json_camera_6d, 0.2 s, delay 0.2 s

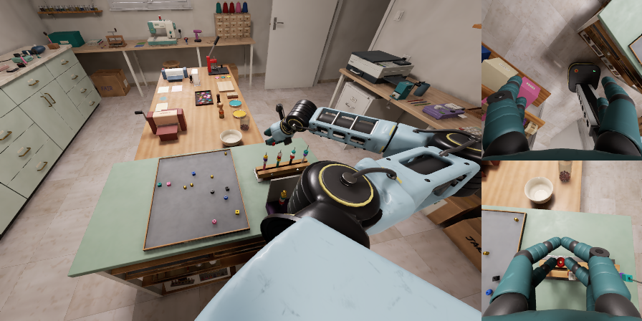R 132 -90 702, -18 16 97, 95 -21 21, 0, tips 19 -7 130, 19 6 130, -19 11 131, -19 -15 131. L -471 278 92, 0 70 72, 58 -58 57, 112, tips 19 66 131, 19 -66 131, -19 -66 131, -19 66 131. Base. Head -54 46. Camera 619, 0 -70 -72
{"right": {"position": [0.132, -0.090, 0.702], "rotation": [-0.238, -0.964, 0.115, 0.955, -0.211, 0.211], "gripper": 0.000, "thumb": [0.019, -0.007, 0.130], "index": [0.019, 0.006, 0.130], "middle": [-0.019, 0.011, 0.131], "ring": [-0.019, -0.015, 0.131]}, "left": {"position": [-0.471, 0.278, 0.092], "rotation": [-0.813, -0.417, 0.406, 0.582, -0.584, 0.566], "gripper": 0.112, "thumb": [0.019, 0.066, 0.131], "index": [0.019, -0.066, 0.131], "middle": [-0.019, -0.066, 0.131], "ring": [-0.019, 0.066, 0.131]}, "base": [0.000, 0.000, 0.000], "head": [-0.950, 0.801]}

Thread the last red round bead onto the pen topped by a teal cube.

{"right": {"position": [0.245, -0.096, 0.688], "rotation": [-0.204, -0.971, 0.124, 0.967, -0.180, 0.178], "gripper": 0.000, "thumb": [0.019, -0.006, 0.130], "index": [0.019, 0.003, 0.129], "middle": [-0.019, 0.006, 0.129], "ring": [-0.019, -0.010, 0.129]}, "left": {"position": [-0.471, 0.279, 0.092], "rotation": [-0.813, -0.417, 0.406, 0.582, -0.584, 0.566], "gripper": 0.112, "thumb": [0.019, 0.066, 0.131], "index": [0.019, -0.066, 0.131], "middle": [-0.019, -0.066, 0.131], "ring": [-0.019, 0.066, 0.131]}, "base": [0.000, 0.000, 0.000], "head": [-0.949, 0.801]}
